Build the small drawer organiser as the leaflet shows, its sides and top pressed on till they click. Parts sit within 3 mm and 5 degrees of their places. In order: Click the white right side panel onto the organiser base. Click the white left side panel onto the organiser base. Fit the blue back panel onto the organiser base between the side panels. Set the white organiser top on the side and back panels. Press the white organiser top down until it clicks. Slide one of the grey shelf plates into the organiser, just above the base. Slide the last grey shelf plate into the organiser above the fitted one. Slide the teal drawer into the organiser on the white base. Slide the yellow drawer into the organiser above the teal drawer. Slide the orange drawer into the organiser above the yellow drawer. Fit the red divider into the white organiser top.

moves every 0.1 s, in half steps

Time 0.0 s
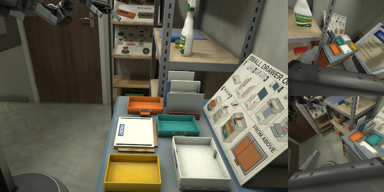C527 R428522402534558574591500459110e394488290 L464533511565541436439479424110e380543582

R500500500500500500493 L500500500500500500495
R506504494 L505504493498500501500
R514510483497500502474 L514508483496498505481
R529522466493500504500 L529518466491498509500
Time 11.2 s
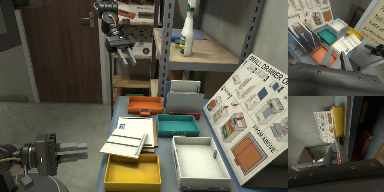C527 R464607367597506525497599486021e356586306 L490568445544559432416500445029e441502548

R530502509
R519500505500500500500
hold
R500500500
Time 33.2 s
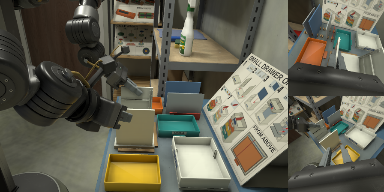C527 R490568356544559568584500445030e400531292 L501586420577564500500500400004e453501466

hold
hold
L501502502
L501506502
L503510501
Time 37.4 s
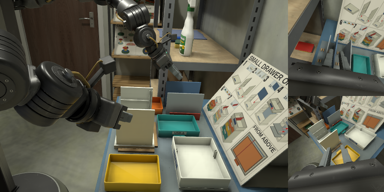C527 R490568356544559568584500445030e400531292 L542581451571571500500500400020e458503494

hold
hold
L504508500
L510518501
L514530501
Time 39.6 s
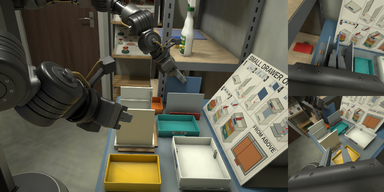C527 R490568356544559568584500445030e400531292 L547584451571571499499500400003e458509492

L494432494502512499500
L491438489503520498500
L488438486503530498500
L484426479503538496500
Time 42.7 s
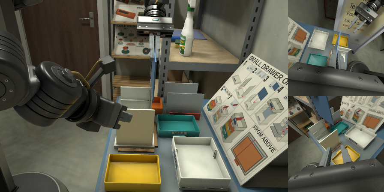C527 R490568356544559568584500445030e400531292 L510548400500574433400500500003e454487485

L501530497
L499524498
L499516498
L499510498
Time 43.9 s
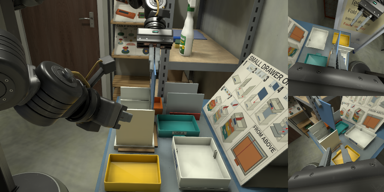C527 R490568356544559568584500445030e400531292 L510556398500574433400500500003e455492483

L494502501497500499500
L495500503
L499502503496500500500
L500502504496500500500
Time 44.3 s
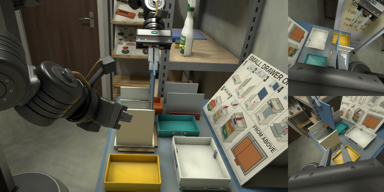C527 R490568356544559568584500445030e400531292 L510556398500573432400500500003e456493485

L502504503496500500500
L500502504497498502500
L499502503498496501500
L501500502500502500500
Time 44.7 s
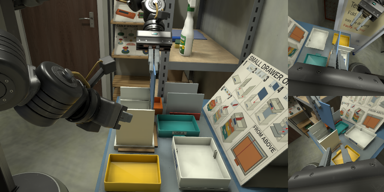C527 R490568356544559568584500445030e400531292 L510557399501572430400500499003e456494488

L503500501500508500500
L501504502497504499500
L499506503
L500506504497498499500
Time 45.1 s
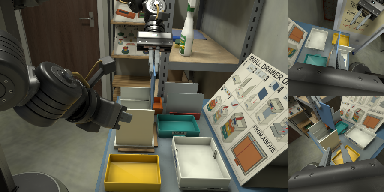C527 R490568355544559568584500445030e400531292 L510558399499571430400500501003e456495488

L499506503
L498504501500498500500
hold
hold
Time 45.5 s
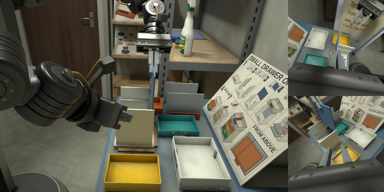C527 R490568356544559568584500445030e400531292 L510559400500571429400500500003e457495488

hold
hold
L500514500
L500530500
L500546500
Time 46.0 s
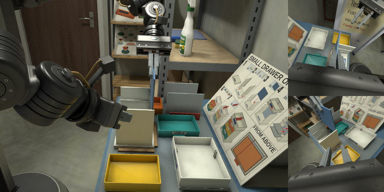C527 R490568356544559568584500445030e400531292 L510562400500571429400500500003e457497488

L500554500
L500560500
L500560500
L498562501
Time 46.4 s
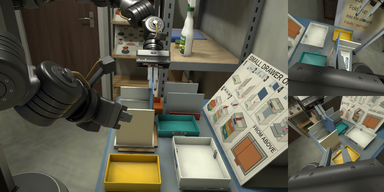C527 R490568356544559568584500445030e400531292 L510573399500571429400500500003e458505487

L498560501
L500554500
L500544500
L499530503
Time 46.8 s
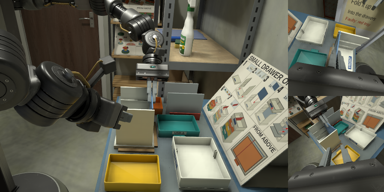C527 R490568356544559568584500445030e400531292 L510585399499571429400500500003e458513485

L501516502
L500506500
hold
hold
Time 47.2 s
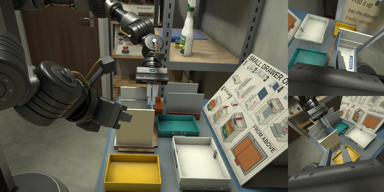C527 R490568356544559568584500445030e400531292 L510587400500571429400500500003e458514485

L500502500500500500513
hold
hold
hold
hold
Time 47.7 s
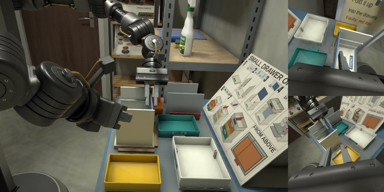C527 R490568356544559568584500445030e400531292 L510587400500571429400500500016e458515484

hold
hold
hold
L499484503
L498468505
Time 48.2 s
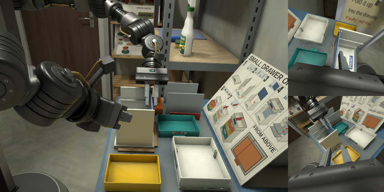C527 R490568356544559568584500445030e400531292 L510586400500571429400500500016e458514485

L499446510
L496434514500498500500
L492440518501494502500
L485460527502490503500
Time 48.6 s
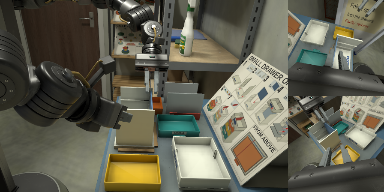C527 R490568356544559568584500445030e400531292 L509575402501571429400500498016e458505490

L475474537503482505500
L465482552504472507500e491456574
L449484569506464506500
L438480582505458504500
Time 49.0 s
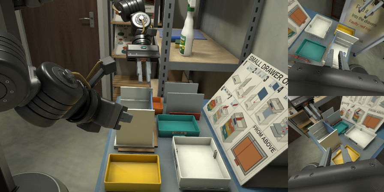C527 R490568355544559568584500445030e400531292 L504571410509573432402496483016e456496506

L432478588501456502500
L432478588499458498500
L438480582496464493500
L447482573497470490500
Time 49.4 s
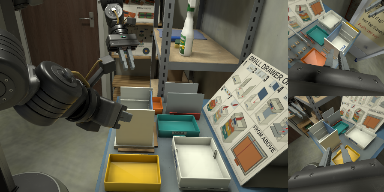C527 R490568356544559568584500445030e400531292 L490566429530573438411497454016e449490528

L461488554498478492500
L474492535497484495500
L488498516
hold
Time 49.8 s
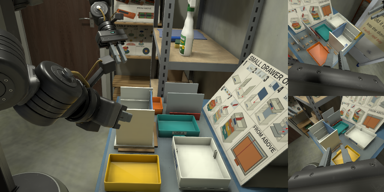C527 R490568356544559568584500445030e400531292 L483563439543569442420500441016e445489536

hold
L499500498
hold
B504500504
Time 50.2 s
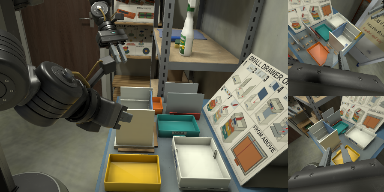C527 R490568356544559568584500445030e400531292 L483564439543569442419500441016e445489536

B516500514
B531501528
R512506505 L511506503 B544501539
L515510506 B549502543
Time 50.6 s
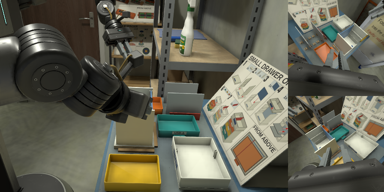C527 R506568365539559571587500451030e421531295 L493563448548569445424501435016e448489543

L507506505 B548502541
B539501534
B525501521
R488494495 L488492495
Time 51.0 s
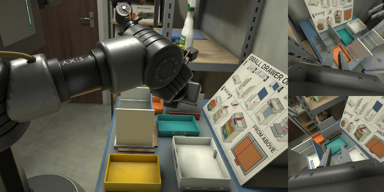C527 R531569382531559574592501461030e451531303 L509565463552569450431500428016e453489552

R487492493 L487492493
hold
hold
hold
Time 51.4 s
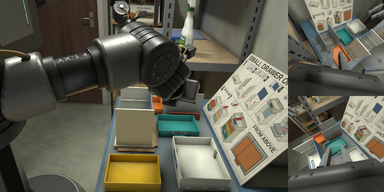C527 R529568381532559574592500461030e451531303 L507563462553569450431501428016e453489552

hold
hold
hold
R496498497
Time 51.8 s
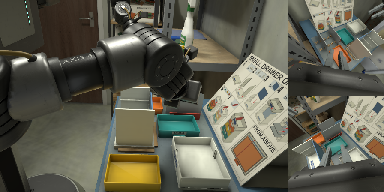C527 R530568382532559574592500461030e451531303 L508564462552569450431500428016e453489552

hold
hold
R503502496500504500500
R501506490498508501497
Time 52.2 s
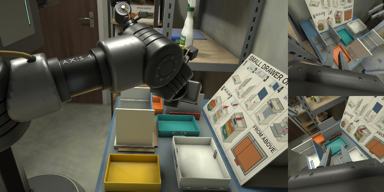C527 R530568381532559574592500460030e451532303 L508564462552569450431500428016e453489552

R504512479497518502500
R507520471496526505496
R512528459494536506500
R516534450494544506500
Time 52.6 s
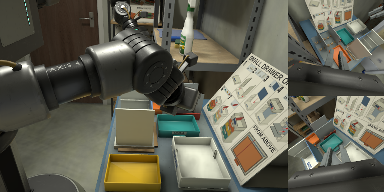C527 R531572377541562567585501447025e448534300 L508564462552569450431500428016e453489552

R516538446495548507500
R515538441495550507496
R515538441497552506500
R515542441497554506500
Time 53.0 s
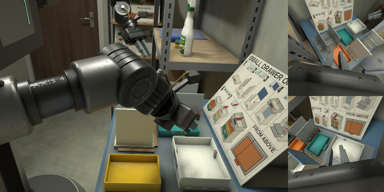C527 R535580363560567545558503418021e443537297 L508564462552569450431500428016e453489552

R515540441496552505500
R515540441495552503500
R513538445497550502500
R511536450497546502500
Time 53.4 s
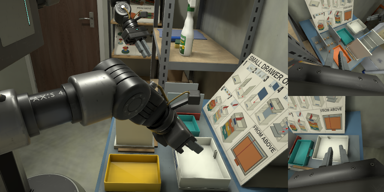C527 R538589351569569519524502403021e442541297 L508564462552569450431500428016e453489552

R509528458497538502500
R508524468497530502500
R512526480498520501500
R516532487497512499500
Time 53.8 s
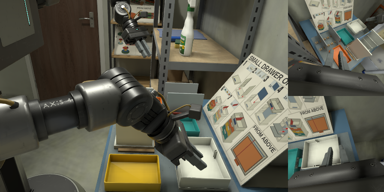C527 R540595344571571502502501400021e443544300 L508564462552569450431500428016e453489552

R515534494
R512532498
R509522500500500500500
hold
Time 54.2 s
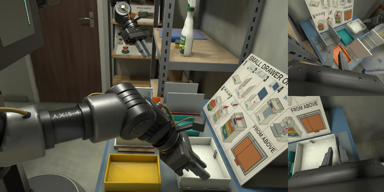C527 R543601343571570500500500400021e444547302 L508564462552569450431500428016e453489552

hold
hold
hold
R506512499
R512526500
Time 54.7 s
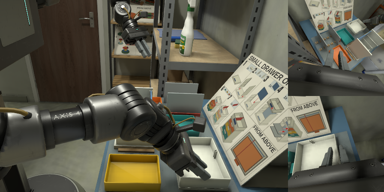C527 R543602343571570500500500400021e444547302 L508564462552569450431500428016e453489552

R516538500
R518538499
R513530499
R507516501
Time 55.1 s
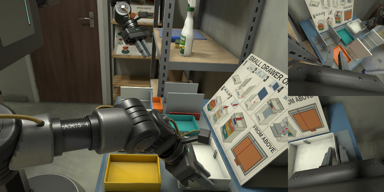C527 R547609343571570500500500400021e446550305 L508564462552569450431500428016e453489552

R503506501500500500500
hold
hold
R500498500500500500479
hold
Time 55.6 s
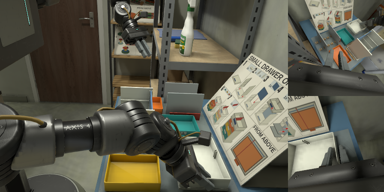C527 R547610343571571500500500400021e446551306 L508564462552569450431500428016e453489552

hold
hold
hold
hold
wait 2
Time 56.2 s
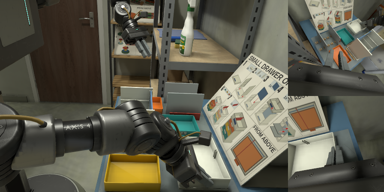C527 R547610343571571500500500400002e446551306 L508564462552569450431500428016e453489552

R500486500
R498468501
R497444506504500500500
R490430515509498500500
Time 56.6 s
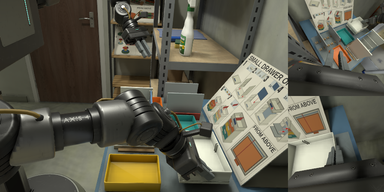C527 R547602344571570501500501400002e446548305 L508564462552569450431500428016e453489552

R482412526515496498500
R476402536520494498500
R472396541521494497500
R470398544521494497500
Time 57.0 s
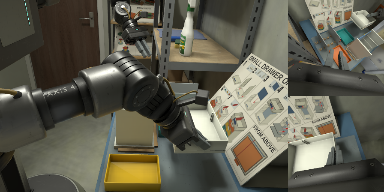C527 R542582351572568513504514401002e445542300 L508564462552569450431500428016e453489552

R460408547519492501500
R449424549515492506500
R434440555507492512500
R420456558501492518500e525444509
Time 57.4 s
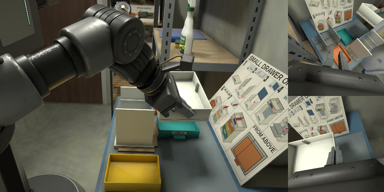C527 R532569360569569521508522403002e447535299 L508564462552569450431500428016e453489552

R410470561495492519500e531422515
R407478559489496517500e537406521
R411484554485502510500e543404540
R423488547480508502500e550394557 Le500502500
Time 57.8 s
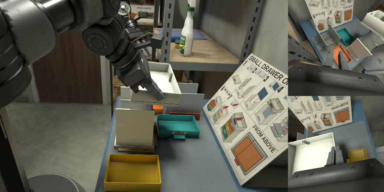C527 R512563373562577516507515401002e454518303 L508564462552569450431500428016e453489552

R436490542479510496500e553370578
R448492534479512491500e548350604
R460496522484512493500e535374600
R475500512488508495500e521418580
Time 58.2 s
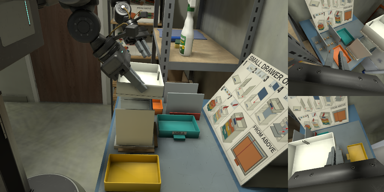C527 R502562380567574501500502400002e463491321 L508564463552569450431500428016e453490552

R486514503495504498500e513464548
R495522498e507490521
R498518497
hold
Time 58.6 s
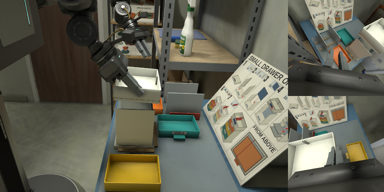C527 R501566379567574499499500400002e465487328 L508564462552569450431500428016e453490552

hold
hold
hold
R498510501e503504505
